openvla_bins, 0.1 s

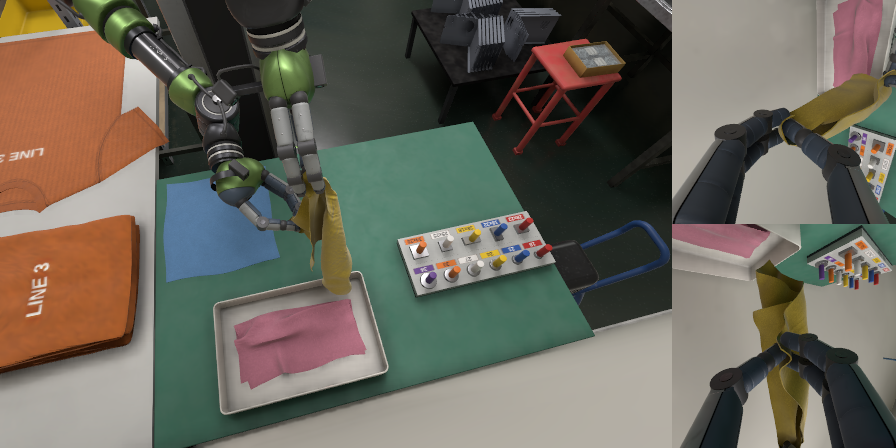R -72 -4 571, 79 61 2, 56 -73 39, 0, tips 0 -5 146, 12 5 147, -12 5 148. L -33 -52 402, 18 96 21, 6 -22 97, 0, tips 0 6 146, 12 -3 147, -12 -5 147. Base. Camera 707, 0 -46 -89

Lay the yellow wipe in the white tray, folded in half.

125 129 126 129 126 128 0 128 128 128 128 128 128 128 128 128 129 129 127 127 117 126 0 128 128 128 128 128 128 128 128 128 128 128 128
